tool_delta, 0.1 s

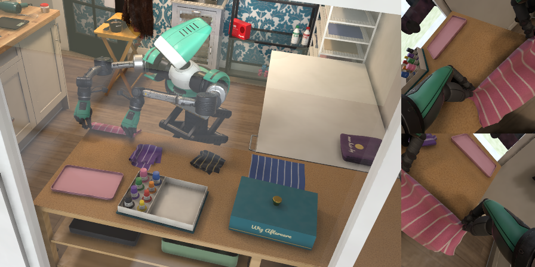R -483 1160 1602, 4 99 17, -4 17 -98, 0, tips 14 39 126, 23 50 125, 4 52 126, -10 43 56, -22 42 51. L -275 1161 1553, 4 98 18, 41 -18 89, 0, tips 12 -40 126, 24 -48 125, 1 -50 126, -10 -43 56, -22 -41 51. Base. Camera 1993, 4 59 81, 100 -7 0

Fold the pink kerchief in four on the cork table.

R498509499500500500500t504527490i498491496m501488493r499500500l501499500 L500490499500500500500t505475490i497508497m504512493r500501500l500500501 B500500500
